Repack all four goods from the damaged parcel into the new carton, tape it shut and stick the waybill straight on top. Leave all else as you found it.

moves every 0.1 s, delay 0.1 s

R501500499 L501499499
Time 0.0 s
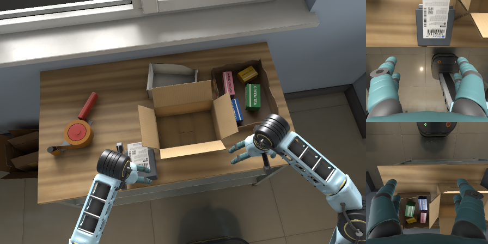C569 R559726312500600500401500485112t519434631i519566631m481566631r481434631e612686258 L457736293500600500599500515112t519566631i519434631m481434631r481566631e438699221

R501498499 L501497499
R501493499e499494501 L501492499e501493501
R501485499e499486501 L501485499e500485501
R501477499e499478501 L501477499e500478501
R501471499e498475501 L501471499e501474502
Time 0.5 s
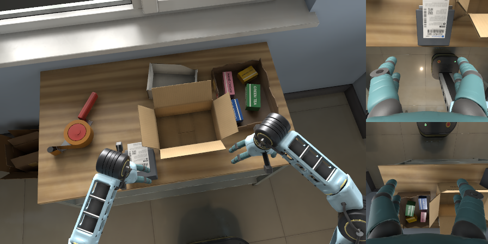C569 R559724312500600500401500485112t519434631i519566631m481566631r481434631e611684258 L457734293500600500599500515112t519566631i519434631m481434631r481566631e438697221

R501468499e497474501 L501468499e502472502
R501469499e498474501 L501469499e502472502
R501472499e499474501 L501471499e501473501
R501473499e499474501 L501472499e501473502
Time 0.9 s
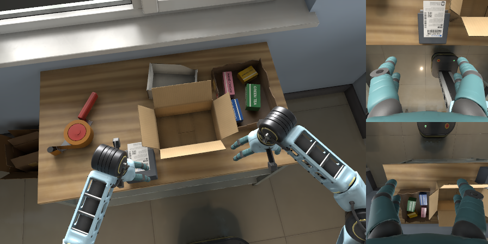C569 R559713312500600500401500485112t519434631i519566631m481566631r481434631e611675258 L457723293500600500599500515112t519566631i519434631m481434631r481566631e439687221

R501474499e499474501 L501473499e501474501
R501473499e499475501 L501473499e501474501
R501474499e499475501 L501474499e501474501
R501474499e499475501 L501474499e501474501
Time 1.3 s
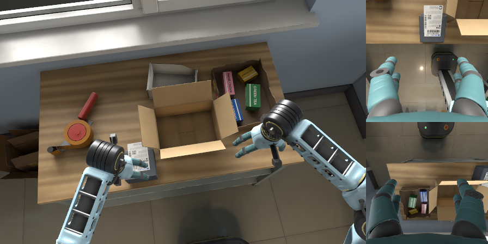C569 R559704312500600500401500485112t519434631i519566631m481566631r481434631e611666258 L457714293500600500599500515112t519566631i519434631m481434631r481566631e439678221

R501474499e499475501 L501474499e501474502
R501475499e500475501 L501475499e500475501
R501479499e501475501 L501479499e499476501
R501486499e502482501 L501486499e499482501
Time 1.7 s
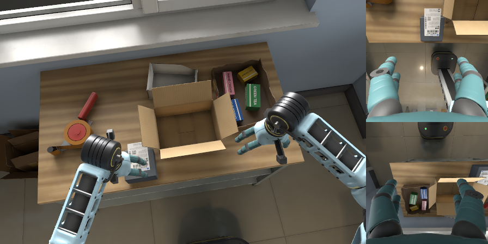C569 R559693312500600500401500485112t519434631i519566631m481566631r481434631e611654258 L457704293500600500599500515112t519566631i519434631m481434631r481566631e439666221

hold
hold
hold
hold
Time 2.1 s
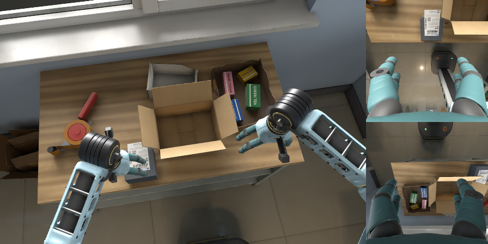C569 R559691312500600500401500485112t519434631i519566631m481566631r481434631e612652258 L457701293500600500599500515112t519566631i519434631m481434631r481566631e438664221

hold
hold
B503498507
B509494519
B516490534
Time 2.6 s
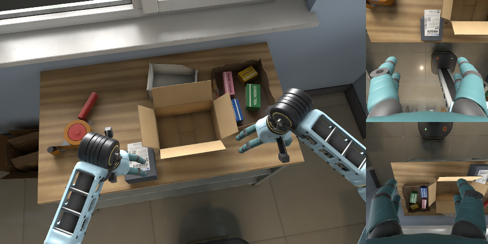C569 R558691312500600500401500485112t519434631i519566631m481566631r481434631e611652259 L457701292500600500599500515112t519566631i519434631m481434631r481566631e438664220

B523487547
R502501501 B529484559
B533481567
B535480573
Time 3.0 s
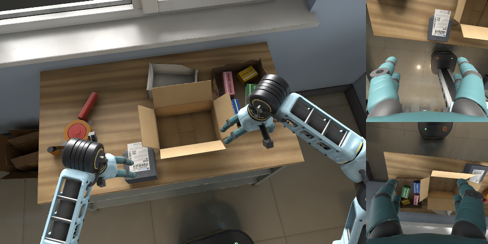C569 R543691324500600500405500470112t519434631i519566631m481566631r481434631e602652283 L446701289500600500595500530112t519566631i519434631m481434631r481566631e439664214

B536480575
B536480574
B534481570
B530483563
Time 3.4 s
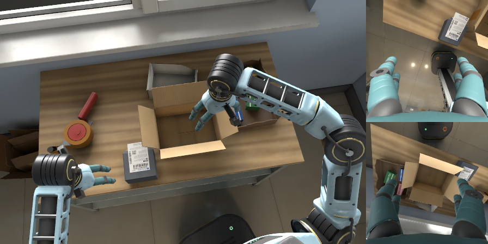C569 R519691335500600500414500450112t519434631i519566631m481566631r481434631e586652308 L432701280500600500586500550112t519566631i519434631m481434631r481566631e441664205

B525486553
B519489541
B513492527
B506496512
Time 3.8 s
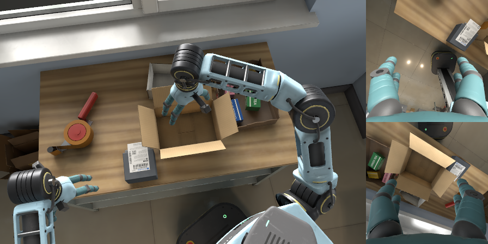C569 R502691340500600500422500438112t519434631i519566631m481566631r481434631e574651321 L423701273500600500578500562112t519566631i519434631m481434631r481566631e443664200

hold
hold
hold
hold
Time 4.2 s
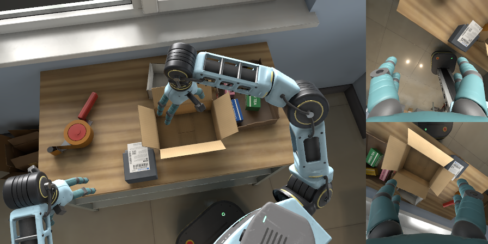C569 R501691340500600500422500437112t519434631i519566631m481566631r481434631e574651321 L423701272500600500578500563112t519566631i519434631m481434631r481566631e443664200

hold
hold
hold
hold
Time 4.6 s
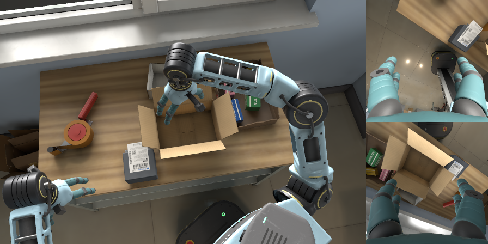C569 R500691340500600500422500437112t519434631i519566631m481566631r481434631e573652321 L423701272500600500578500563112t519566631i519434631m481434631r481566631e444664200

R501500499
R498501498499499502500
R493503495496497505500
R487504491493495510500e503504505
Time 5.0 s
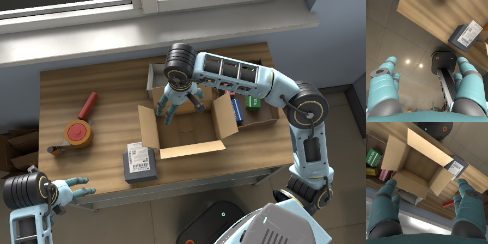C569 R500691340499600499423499436112t519434631i519566631m481566631r481434631e573652322 L423701272500600500578500563112t519566631i519434631m481434631r481566631e444664200

R480505486489494515500e505504507
R473503481486493521500e508505509
R467500476483493526500e511508513
R463493473481493532500e514510515
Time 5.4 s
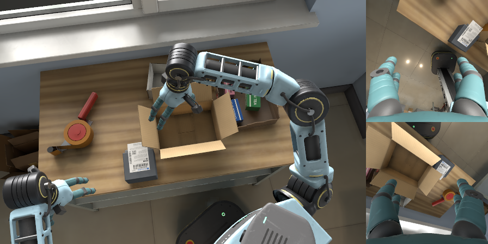C569 R491693335481597485430476432112t519434631i519566631m481566631r481434631e576653325 L423701272500600500578500563112t519566631i519434631m481434631r481566631e443664200

R459485472478496536500e516512516
R458473474476499540500e518514518
R459461481474505543500e520516519
R463451493473511545500e523518519
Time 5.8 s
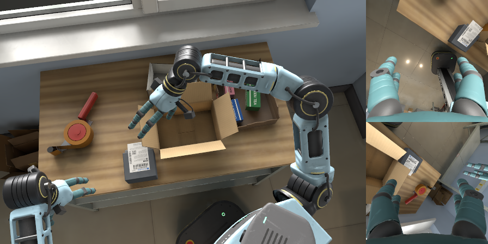C569 R477688326449578464449439439112t519434631i519566631m481566631r481434631e580656328 L423701272500600500578500563112t519566631i519434631m481434631r481566631e443664200

R470445510472519545500e525521520
R479444530471527542500e527523519
R491449551471535537500e529525519
R504463571471542530500e530526517
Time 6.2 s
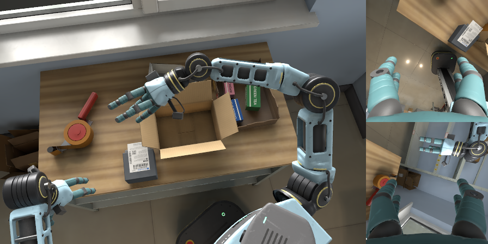C569 R464669327413528460483406471112t519434631i519566631m481566631r481434631e588662335 L423701272500600500578500563112t519566631i519434631m481434631r481566631e443664200

R519482588472548521500
R535506599475553510500e531526512
R551529602478555497500e531525509
R568551596482554483500e531524506
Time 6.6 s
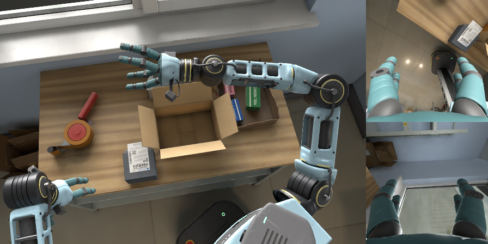C569 R468660356401494510506400506112t519434631i519566631m481566631r481434631e599671340 L423701272500600500578500563112t519566631i519434631m481434631r481566631e443664200

R583571582483548468500e530523504
R595583560484539455500e529521501
R603587536482526444500e528518498
R607584512479511439500e525517497
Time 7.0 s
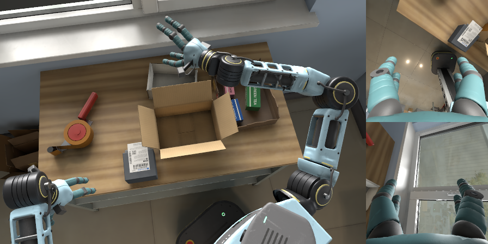C569 R495682388426528562487405527112t519434631i519566631m481566631r481434631e610679341 L423701272500600500578500563112t519566631i519434631m481434631r481566631e443664200

R606573495477497440500e524516496
R601557486475486446500e523516495
R592542485476480455500
R582530488477476464500
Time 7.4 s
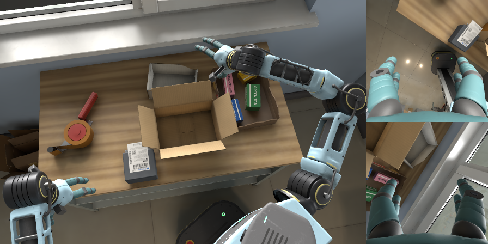C569 R533710390468580550432443547112t519434631i519566631m481566631r481434631e621686339 L423701272500600500578500563112t519566631i519434631m481434631r481566631e443664200

R572521491479476472500
R564515494481477479500
R556511496483479484500
R548509496485481489500
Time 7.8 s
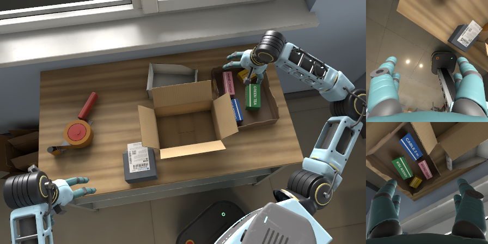C569 R560719386490597522407484532112t519434631i519566631m481566631r481434631e627690337 L423701272500600500578500563112t519566631i519434631m481434631r481566631e443664200

R539507496487484492500
R531505496490487495500
R523503497493490496500
R515501498495494498500
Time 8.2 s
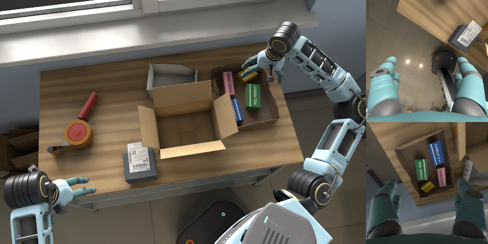C569 R575722384498600504401497514112t519434631i519566631m481566631r481434631e631693335 L423701272500600500578500563112t519566631i519434631m481434631r481566631e443664200

hold
hold
R501499498500500499500
hold
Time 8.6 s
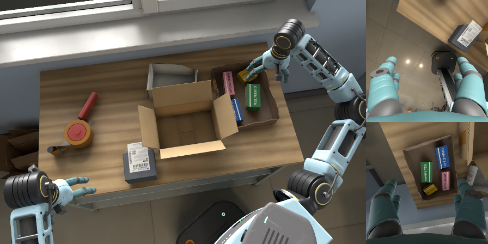C569 R578723384499600500400499508112t519434631i519566631m481566631r481434631e631693335 L423701272500600500578500563112t519566631i519434631m481434631r481566631e443664200

hold
R500500499
hold
R500505499t500510500i500491500m500491500r500509500 L499502497501499499500t500495500i500505500m500505500r500495500
R500517499t500512500i500488500m500488500r500512500 L497506492504496497500
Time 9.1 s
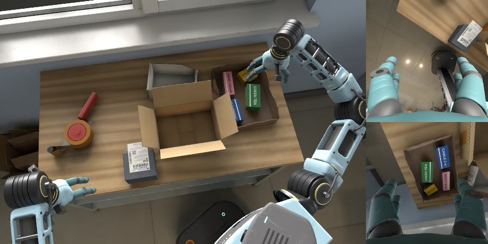C569 R579723384500600500400500508112t519434631i519566631m481566631r481434631e631693335 L423701272500600500578500563112t519566631i519434631m481434631r481566631e443664200

R500533498t500511500i500489500m500489500r500511500 L494511485509492493500t500495500i500505500m500505500r500495500
R500550498t500511500i500489500m500489500r500511500 L491517476514488489500t500495500i500505500m500505500r500495500e488533462
R500560498t500511500i500489500m500489500r500511500 L487522470518484486500t500495500i500505500m500505500r500495500e488546452
R500565498501500501500t500506500i500494500m500494500r500506500 L485527465520482484500t500495500i500504500m500504500r500495500e492558446
